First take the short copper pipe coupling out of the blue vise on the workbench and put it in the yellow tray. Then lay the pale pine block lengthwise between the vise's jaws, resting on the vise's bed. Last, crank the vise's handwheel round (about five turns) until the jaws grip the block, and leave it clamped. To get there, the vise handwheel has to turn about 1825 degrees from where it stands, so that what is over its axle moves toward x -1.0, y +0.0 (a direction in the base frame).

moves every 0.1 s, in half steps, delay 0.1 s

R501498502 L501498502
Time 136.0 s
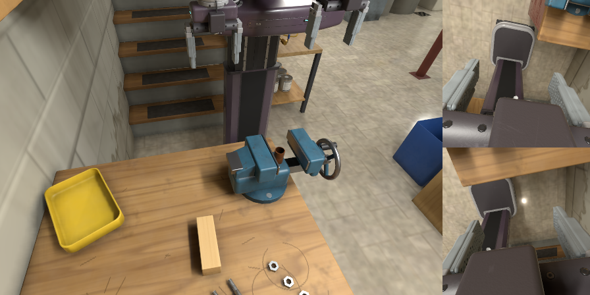C545 R496576395500600501402500479094e500462437 L566566402500600500403500477094e583462450

R501502502 L501504502
R501516504e500516500 L500516503e500516500
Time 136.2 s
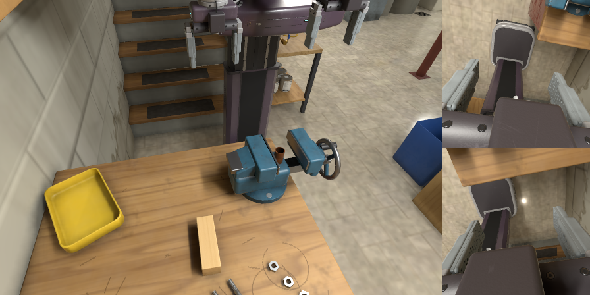C545 R496576395500600501402500479094e500462437 L566566402500600500403500477094e582462450

R501532504e500534503 L501530504e500532503
R501544502e500544500 L501544504e500544500
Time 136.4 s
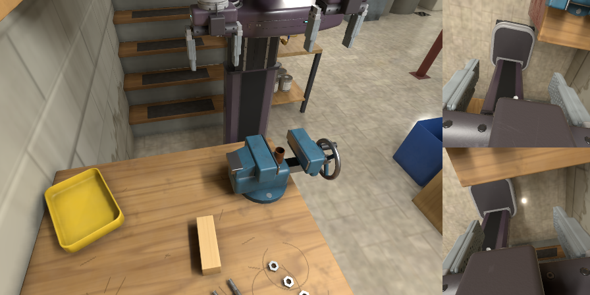C545 R496579396500600501402500479094e500463436 L566569402500600501403500477094e582463450

R501550502e499546493 L501550502e499546496
R501550502e499546493 L501550502e499546496
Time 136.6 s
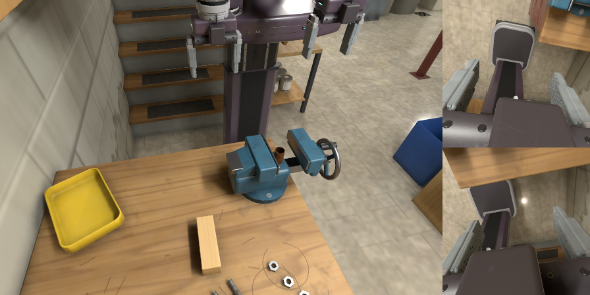C545 R496584395500600501402500479094e500468436 L566574402500600500403500477094e582467450

R501544502e499544498 L501546502e499544498
R500538503e500542503 L501540502e501542502
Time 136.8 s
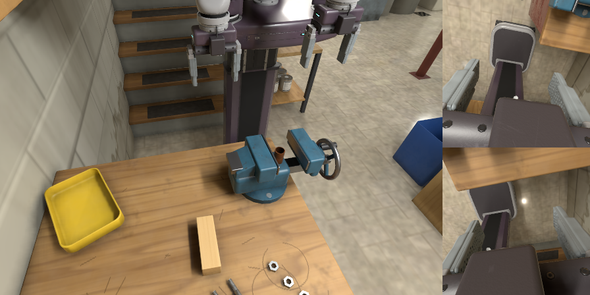C545 R496589395500600501402500479094e500473435 L566579402500600501403500477094e582472449

R501540504e500542503 L501540504e501542502
R501540504e501542502 L501540504e501542502
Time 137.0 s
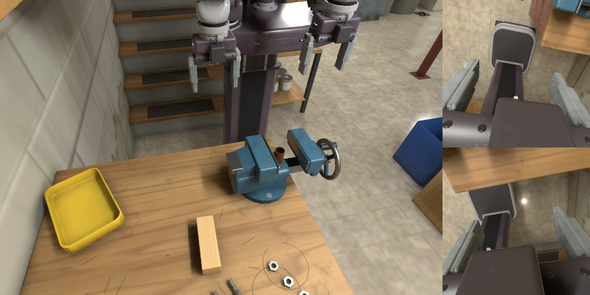C545 R496593395500600501402500479094e500477435 L566584402500600500403500477094e582477449

R501538502e500542503 L500538503e500542503
R501528502e501538510 L501528502e502540509
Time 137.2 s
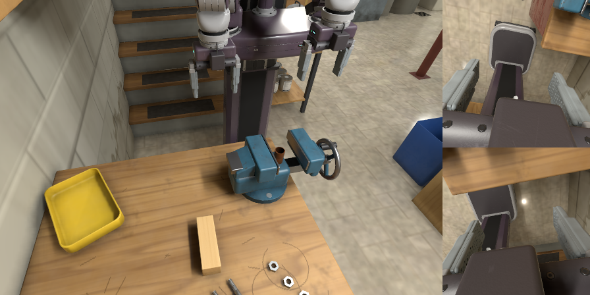C545 R496598396500600501402500479094e500482435 L566588402500600501403500477094e582481449

R501514502e501522510 L501514502
hold
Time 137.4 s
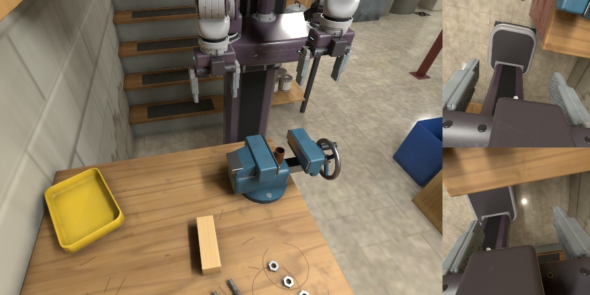C545 R496601395500600501402500479094e500486436 L566591402500600501403500477094e582486450

hold
hold
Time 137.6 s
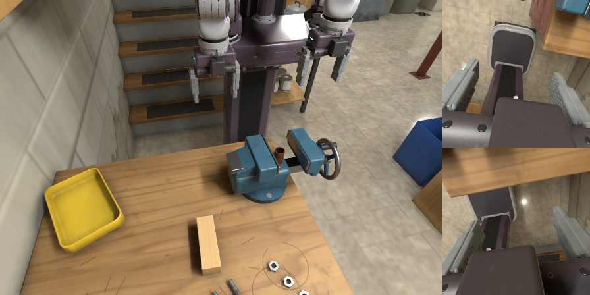C545 R496601395500600501402500479094e500487437 L566591402500600500403500477094e583487451

hold
L511506485493498498495
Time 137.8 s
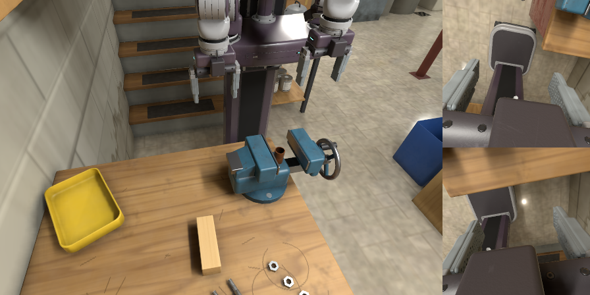C545 R496601395500600501402500479094e500487437 L566591402500600500403500477094e583487450

R504498502500502500496 L525514468487498498486
R519494494496512501500 L539520447482496495500
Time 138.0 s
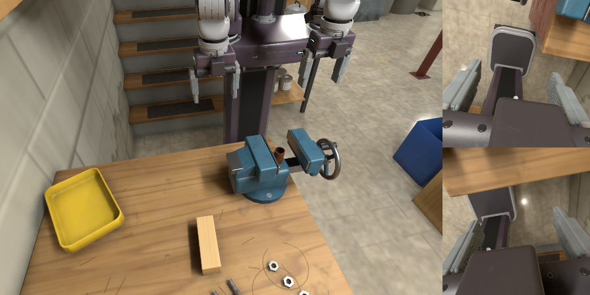C545 R496601395500600501402500479094e500487437 L568592400501600498403500477080e583487450

R535490482494524502495 L548526431476494494488
R546486476493532504500 L558532420471494494500
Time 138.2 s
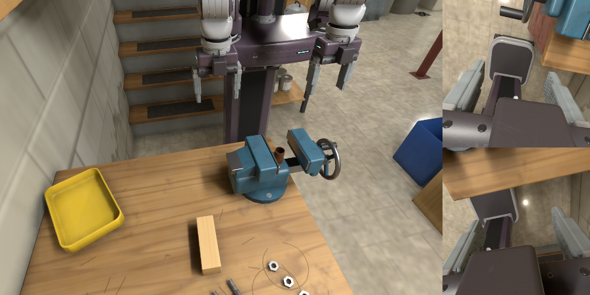C545 R498600394499600499401499484085e500487437 L572594393503600491403500475069e583488447

R551484474493534504495 L564534415469496495486
R551484474491536502500 L564534415466498498500
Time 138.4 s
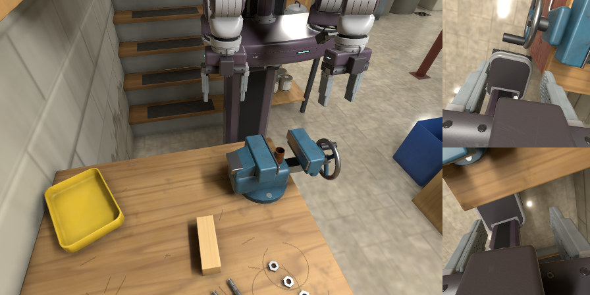C545 R503599391497600497400497497080e502486437 L578598385505598481404499473056e584490443

R550484475491536502496 L564534415463500500483
R551484474491536502500 L559536419463502506500
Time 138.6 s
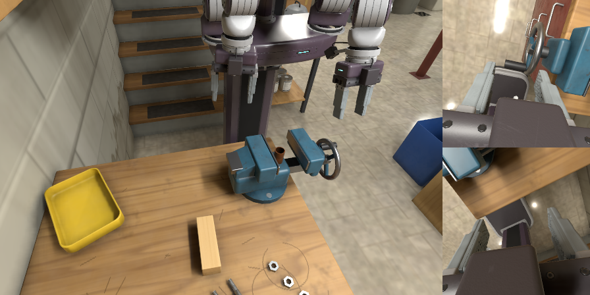C545 R508598388495600495401496510076e505486437 L585602375505595470404497473041e587493438

R551484476491534502495 L553538424464506510483
R550486475491534502500e513500497 L547540438466508516500e545554469
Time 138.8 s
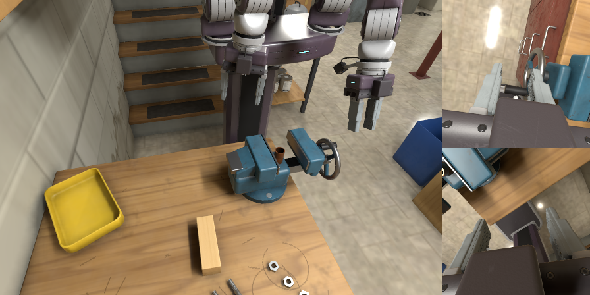C545 R514596385493599493403494523071e507487436 L591607367502591458404491475024e590497434

R549488473491536502495e527506485 L539538450470510521487e552554468
R547492475491536502500e528508481 L526536469474512525500
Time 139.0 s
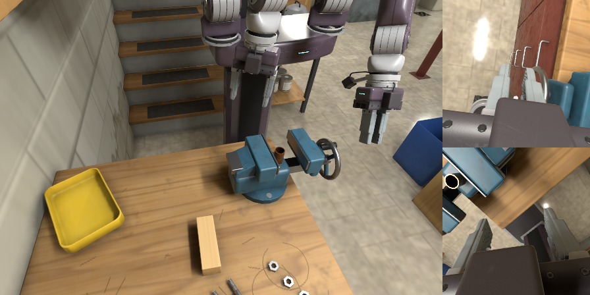C545 R519595382490599491407494535066e510487435 L595611360495586448404482479007e594503430

R547494475491536502495e531510478 L515534484477512528495
R544500475491534502500e530516476 L506532500482514531500
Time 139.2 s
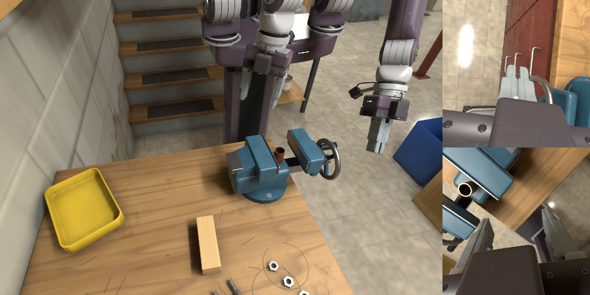C545 R524594379487599489412494547061e513488433 L598615357485580442405472485000e600508426

R543504476491534502496e533518474 L499530514486514533500
R540508476491536502500e534522472 L494524527491514535500
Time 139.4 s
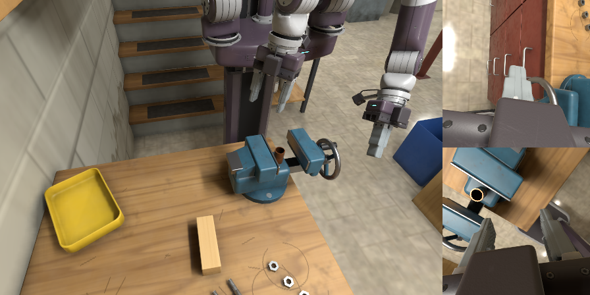C545 R528594376484598488419494558057e516489431 L598619357474575439408461492000e605512423

R540510476491536502495e535524470 L488520535492514536500
R539516474493534504500e536528468 L483516541496514538500
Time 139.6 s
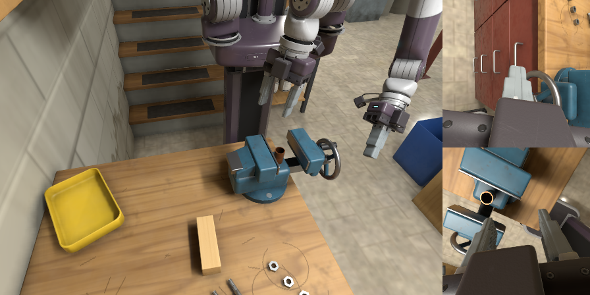C545 R533596373481597488428495569052e519491428 L597621360462569438413450498000e611517422

R537520476491534502495e538532467 L483512547498512537500
R536524474491534502500 L483508550500512537500
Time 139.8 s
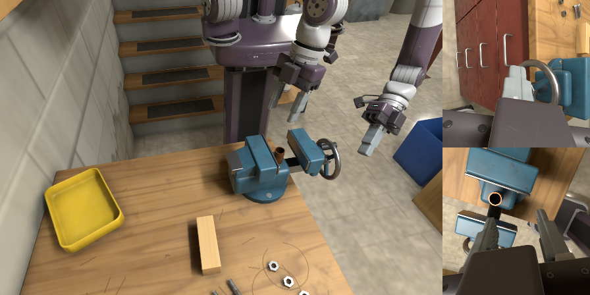C545 R537598370478597488437495577047e523494425 L596623364451562439421439502000e616521421

R534526475491534502497 L482504553500514537500
R528528478491532502500 L484498554502512536500
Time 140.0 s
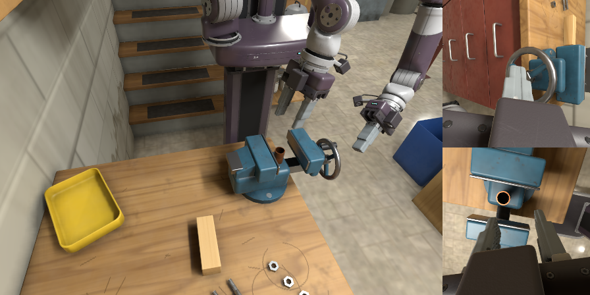C545 R540600368476596488445497583047e527498421 L595624368443557441427432504000e620525420

R524526482491526502500 L484496551504510531500
R513516491496516501500 L486494544504510526500
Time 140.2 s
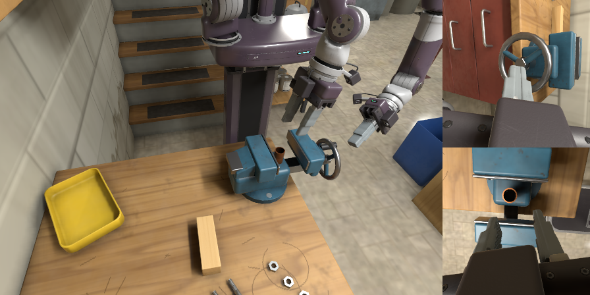C545 R544603365472595488458499591044e530502418 L593624375432548444439421507000e624528420

L489494533502508520500
L493496519
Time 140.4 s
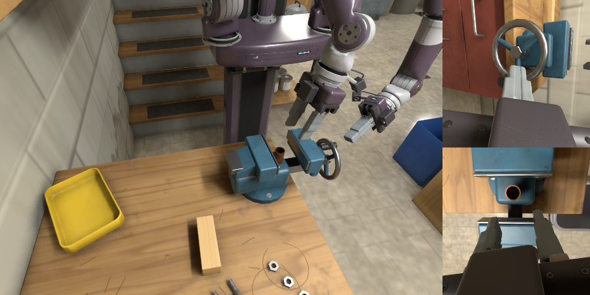C545 R545605364471595489462499593044e533504416 L592624379427543447446416508000e627531421

hold
hold
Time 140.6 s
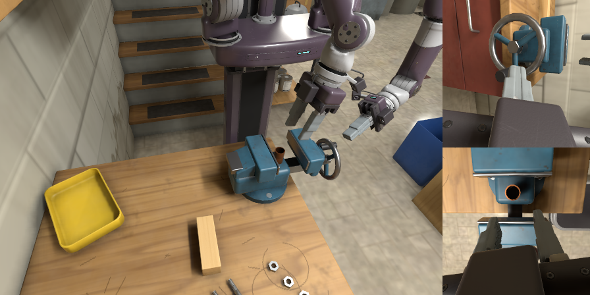C545 R545605364471595489462500592044e533505416 L591624380425541448448415508000e629532421

hold
hold
R498498501
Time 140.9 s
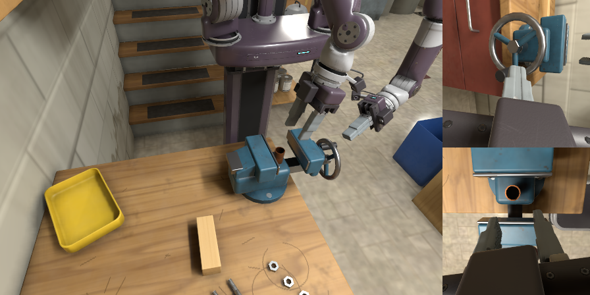C545 R545605364472595489462500592044e533504416 L591624380425541448448415509000e629532421

R497496503
hold
L497498503
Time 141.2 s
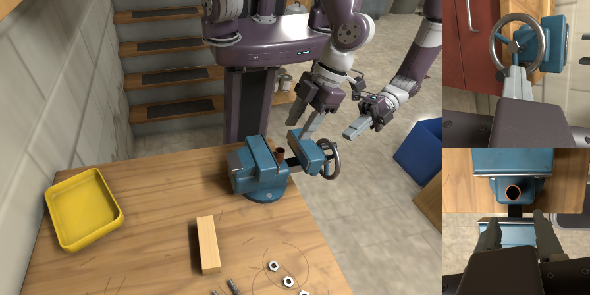C545 R545605364472595489462500592044e533504416 L591624380425541448448415509000e629532421

hold
hold
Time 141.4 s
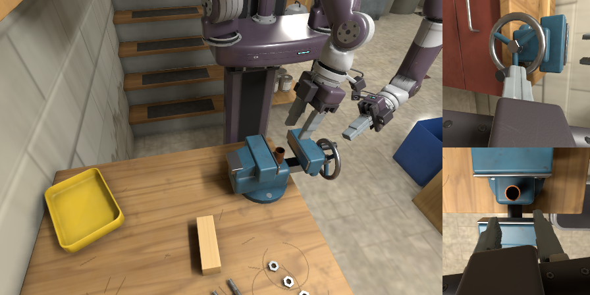C545 R545605364472595489462500592044e532504416 L591624380425541448448415509000e629532421

hold
R489514496500500500497
R479532492500500500494
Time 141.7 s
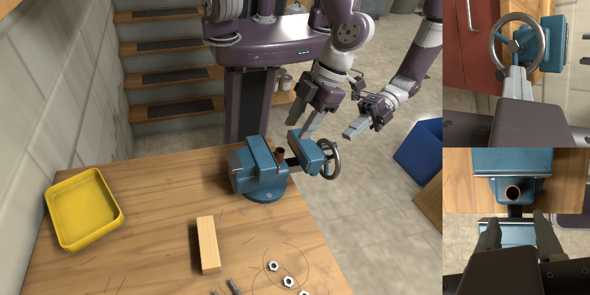C545 R545605364472595488462500592044e532504416 L591624380425541448448415509000e629532421

R473546487
R471550485
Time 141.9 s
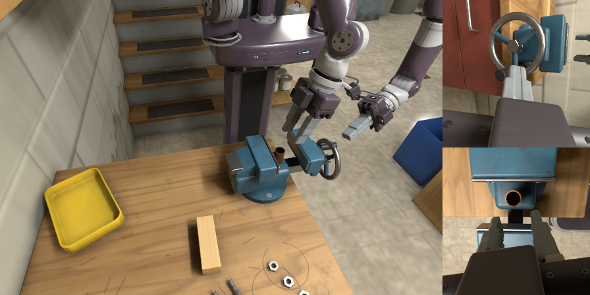C545 R542609363471595489462499592038e532506415 L591624380425541448448415509000e629532421

R477546489
R481538493
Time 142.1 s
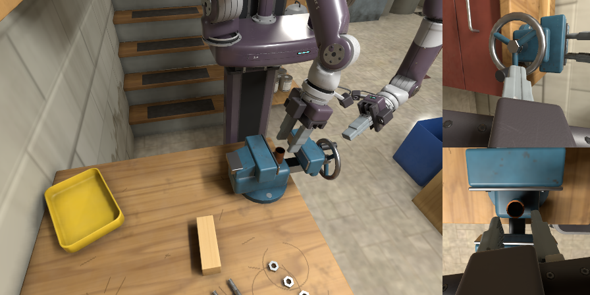C545 R540615361471595489462499592038e532509412 L591624380425541448448415508000e629532421

R486532496
R489528496500500500500
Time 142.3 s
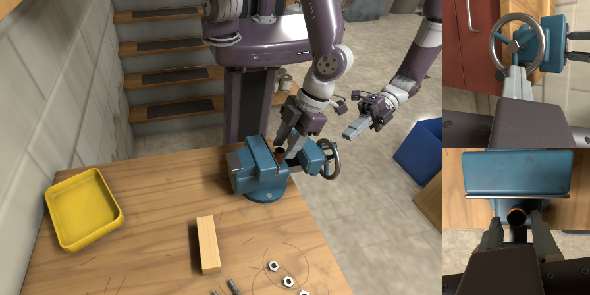C545 R538619360471595489462499592038e532511410 L591624380425541448448415509000e629532421

R493518498
hold
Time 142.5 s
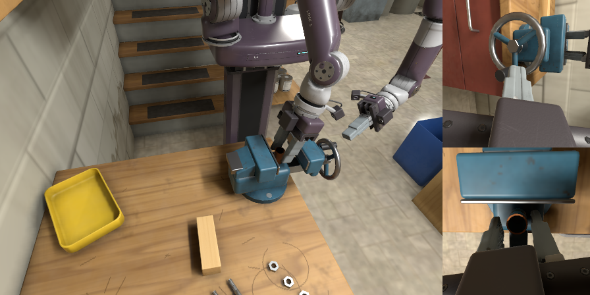C545 R537622360471595489462499592038e532513408 L591624380425541448448415509000e629532421

hold
R498496501499500498462
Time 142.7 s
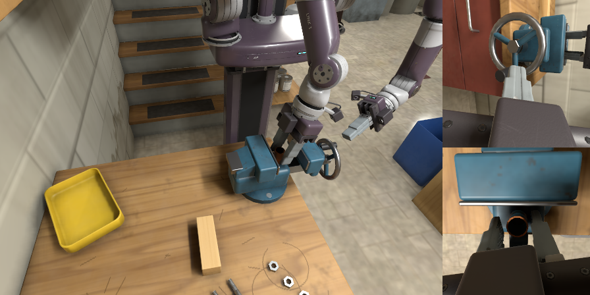C545 R537622360471595489462499592038e532514408 L591624380425541448448415509000e629532421

hold
hold
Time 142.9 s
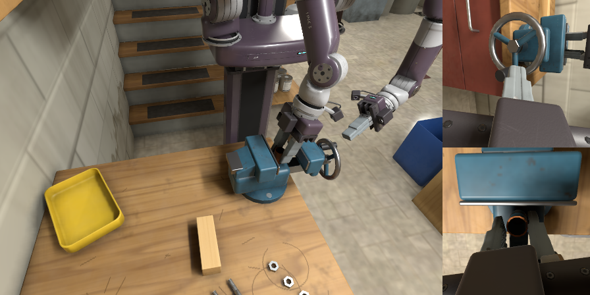C545 R537622360472595489462499592023e532514408 L591624380425541448448415509000e629532421

hold
R500496503
R498480504
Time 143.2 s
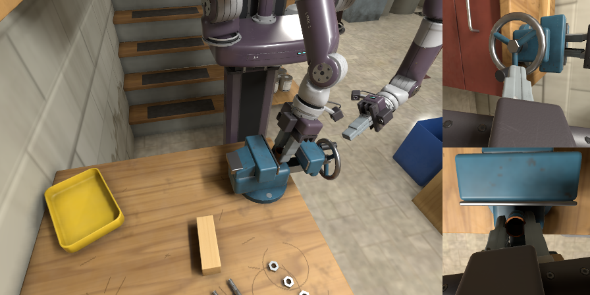C545 R537622360472595489462499592024e532514408 L591624380425541448448415509000e629532421

R497460503
R497442503
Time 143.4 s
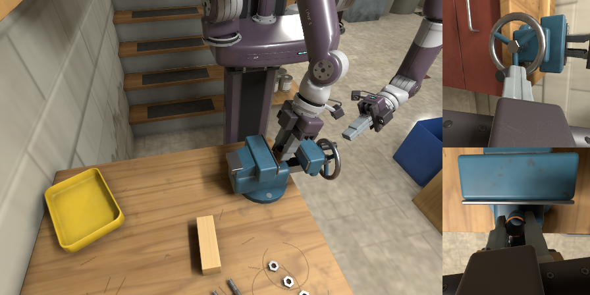C545 R537619360472595489462500592024e532513408 L591624380425541448448415509000e629532421

R498434504
R498440504
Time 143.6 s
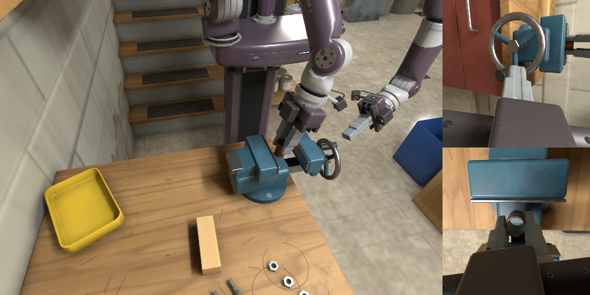C545 R537613360472595489462500592024e530509411 L591624380425541448448415509000e629532421

R498456501
R498476501
